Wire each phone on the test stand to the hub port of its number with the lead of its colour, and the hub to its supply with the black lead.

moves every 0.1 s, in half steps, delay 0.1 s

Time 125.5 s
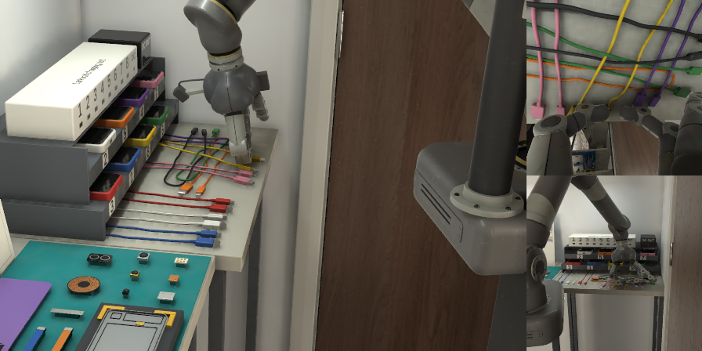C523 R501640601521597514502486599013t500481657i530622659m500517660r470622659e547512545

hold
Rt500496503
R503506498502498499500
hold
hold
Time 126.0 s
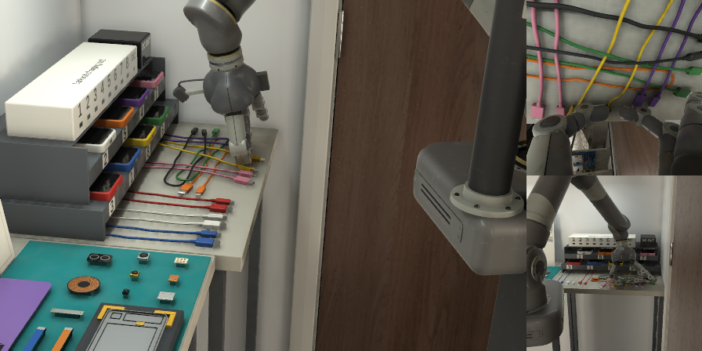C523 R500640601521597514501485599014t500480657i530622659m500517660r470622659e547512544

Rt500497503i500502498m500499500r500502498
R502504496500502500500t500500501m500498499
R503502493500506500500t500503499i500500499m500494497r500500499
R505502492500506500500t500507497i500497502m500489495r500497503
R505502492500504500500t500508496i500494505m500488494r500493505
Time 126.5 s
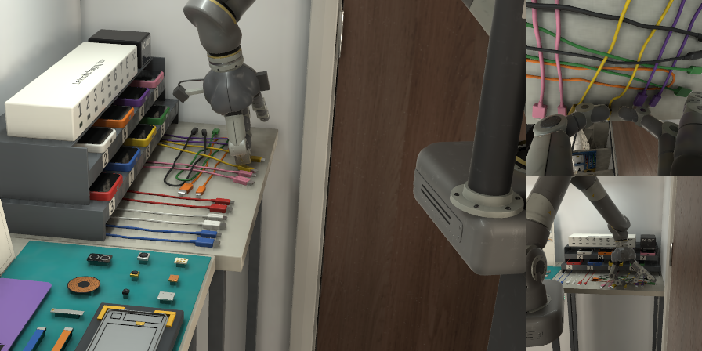C523 R501640600521597513504485599009t500482657i530619662m500514658r470620661e548512544

R504500495500504500500i500494505m500492497r500493506
R502500496500506500500t500497503i500511491m500507505r500507494
R500502496i500511491m500508505
R501502497500502500500
R501504497i500504496
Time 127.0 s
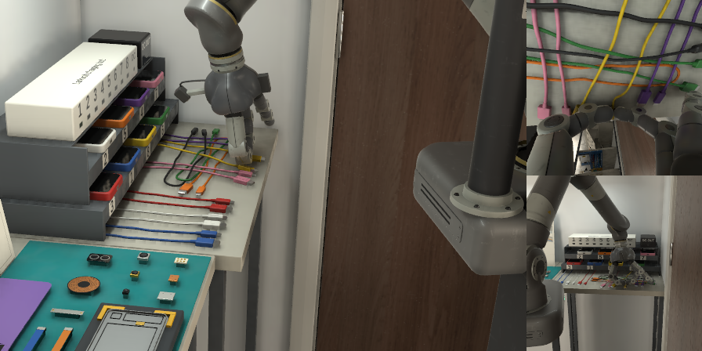C523 R501640599522597512508486599004t500486657i530622660m500513659r470622659e548512544

Rt500497502
R502506499r500501499
Rt500496502
hold
hold
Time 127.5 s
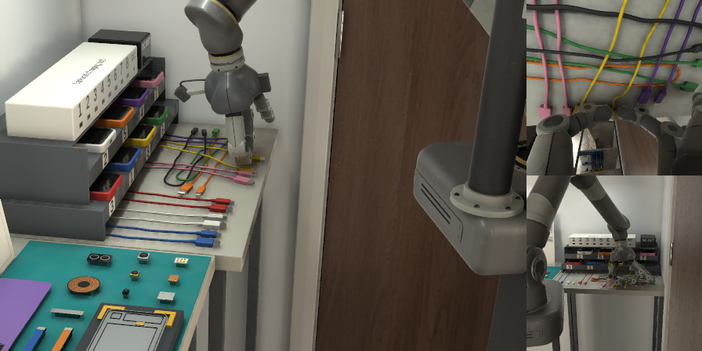C523 R501640599522597511509486599007t500485657i530624657m500514660r470623658e548512544

Rt500496502
Rt500495503
hold
R501506497
Rt500495503
R501506497
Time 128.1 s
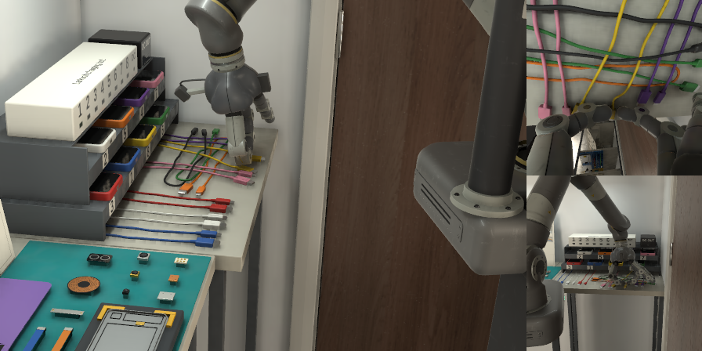C523 R501640599522597511509486599007t500484657i530624657m500514660r470623658e548512544

R501506497499500498500
R499506498494504499500t500495503
R500506500491508501500t500495503
R500506504489508502500
R499506503491508501500
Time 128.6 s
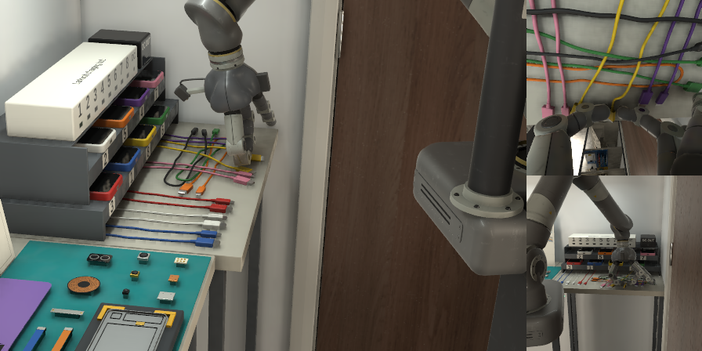C523 R501641599522598504513493599011t500480659i530624657m500514660r470623658e548513548

R498504501496506500500t500499501
hold
Rt500501500
hold
Rt500502499
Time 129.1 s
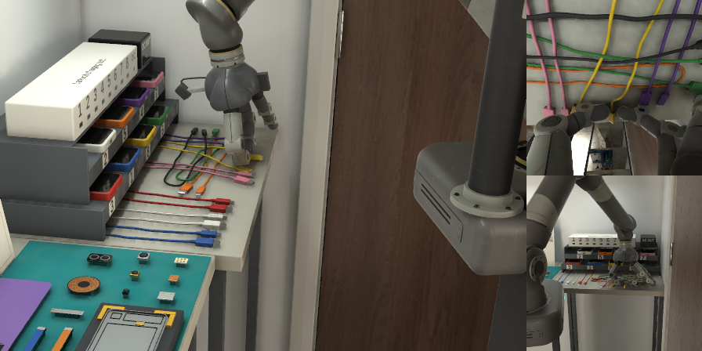C523 R501641599521598502516495599011t500481659i530625657m500514660r470623658e547514549

hold
Rt500502499
hold
hold
Rt500501499
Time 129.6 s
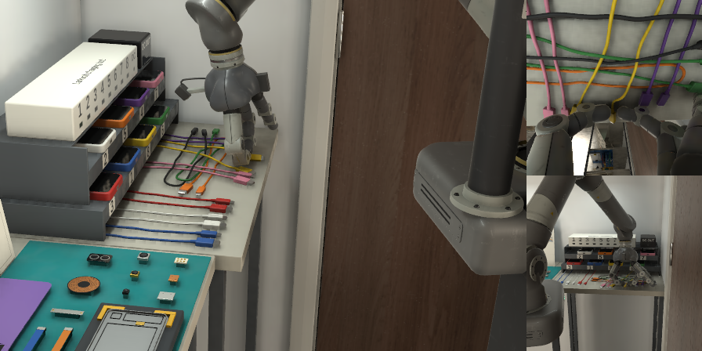C523 R501641599522598502516495599009t500483658i530625657m500514660r470623658e547514549

hold
Ri500499501
hold
hold
hold
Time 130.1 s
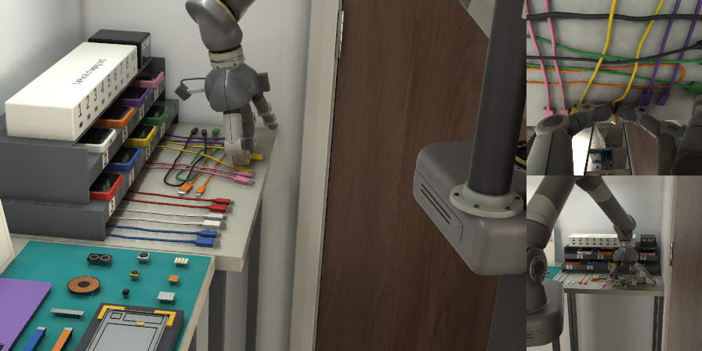C523 R501641599522598502516494599008t500483658i530625657m500514660r470623658e547514549

R502494499
R501488497503498501500e500494486
R502490499
R500496500502500499500i500501500
R502502503
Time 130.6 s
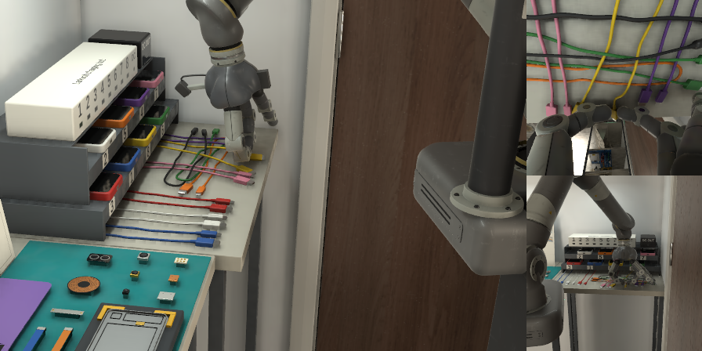C523 R501639599521598504515493599008t500483658i530625657m500514660r470623658e548513547

R501504502
R500504500
R500504500
hold
hold
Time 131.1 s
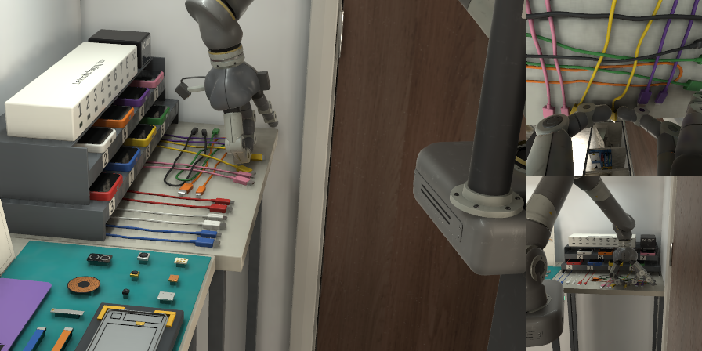C523 R501640599522598504515493599008t500483658i530624658m500514660r470623658e547513547

hold
R500500500
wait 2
Rt500501500i500501499m500498500
Rt500503499i500499501m500495498r500499500
R502498499t500501499i500501499m500498499r500501499
Rt500503499i500499501m500496498r500499500
Ri500495504r500498502
Ri500492506m500497498r500495504
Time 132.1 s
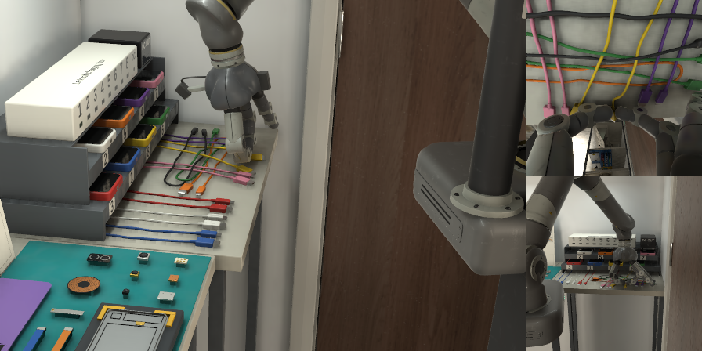C523 R501640599522598504515493599002t500486657i530622660m500511658r470618662e547513547

R500502500t500499501i500503497m500502502r500505496
R501504502498500501500
Rm500503503r500507494
R500504500m500502502r500504496
R500506500497500499500m500501500
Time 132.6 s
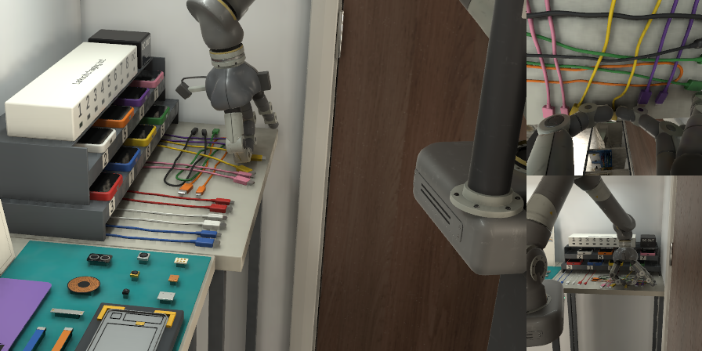C523 R501641599521598503515494599004t500486657i530624657m500513661r470623659e547513547

Rt500498502m500500499
Rm500499499r500504496
R502504499t500498503
hold
hold
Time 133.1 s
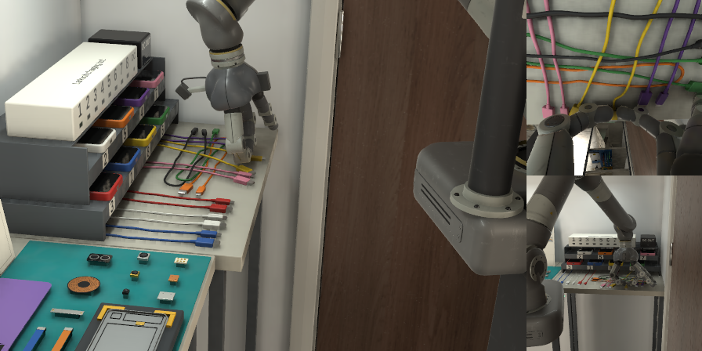C523 R501641600522598502515495599004t500486657i530624657m500513660r470622660e547514548

Rt500497503
hold
Rt500497504m500498499
Rt500496504
hold
Rt500496504
hold
Rm500498499
Rr500503497
Rt500503501m500499499
R501508497
Rt500503501m500499500
Rt500503501m500499500
Rt500500499i500499501m500495497r500503497
Rt500504497i500494505m500486492r500500499
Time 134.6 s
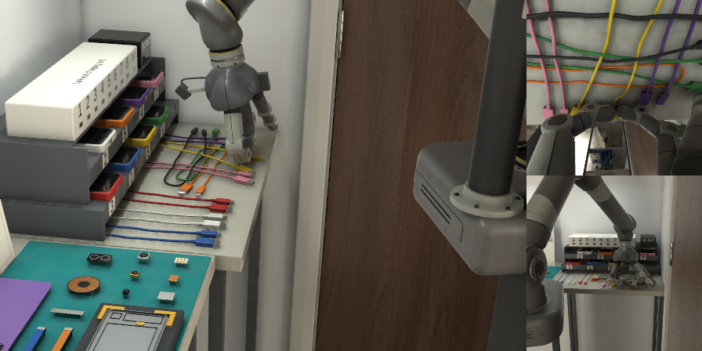C523 R501641599522598502515495599000t500491656i530625657m500514661r470621660e547514548

Rt500508494i500493506m500478486r500497503
Rt500509494i500493506m500479486r500494505
Rt500510495i500492506m500481488r500494505
Rm500481488r500493505
Rt500510495i500492506
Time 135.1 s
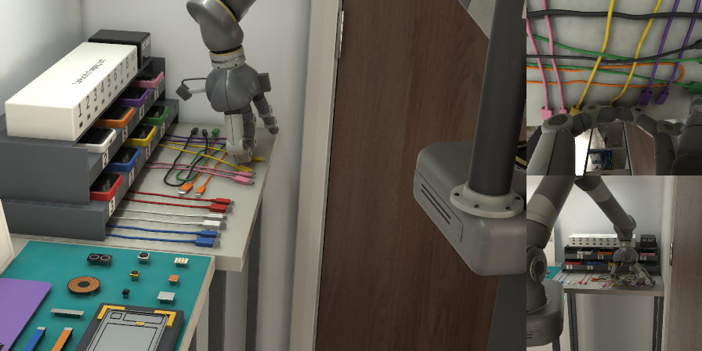C523 R501641600522598503516494599000t500492655i530622660m500508658r470613667e547514548

Ri500492506r500496503
R500498500t500510495i500492506r500496503
R500492500i500492505
R500482493500498493500i500492505r500499501
R502470485505494482500t500511494i500492505m500480487
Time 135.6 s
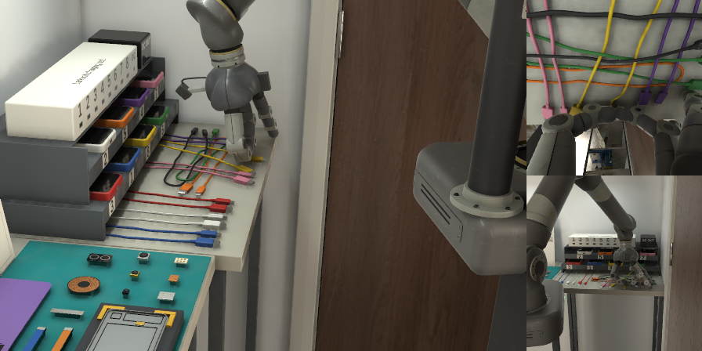C523 R501640599522597502515494599000t500492655i530611667m500509658r470607671e547513547

R506470475513478480500i500492505
R509480466518458484500i500492505
R510484470522448501500i500492504e540454454
R503484479522444524500i500491504e582430480
R499482487519444538500t500509495i500491504m500482489r500500499e603426499
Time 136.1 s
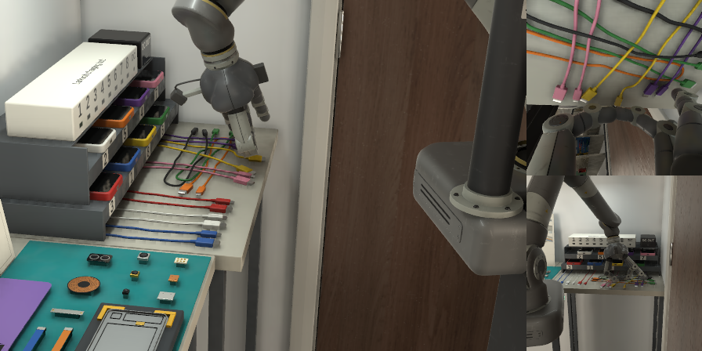C523 R503634593524594526483478596000t500492655i530599674m500509658r470606671e555504537

R494484490512450542500t500505497i500491504m500487492r500496502e602440512
R489486493508454542500t500501499i500491504m500493496r500494503e595454516
R491488496504458540500t500497501i500491503m500499499r500497502e577468513
R492490495501466528500t500496501i500501500m500502500r500508495e552480512
R491492496501472516500i500511495r500514491e531490511
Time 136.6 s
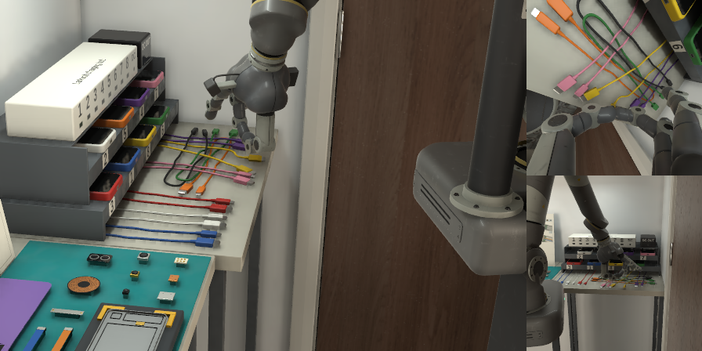C523 R500630591475591534455458579000t500490656i530586679m500509659r470596677e577493540

R490496499501474513500i500517493r500515490e522494510
R493496500501476513500t500503498i500517492m500494496r500515490e519496512
R494496499500476512500t500509495i500510495m500485491r500512492
R493496500501474509500t500501502i500523484m500499502r500519485
R494496501501474509500t500496502m500503502
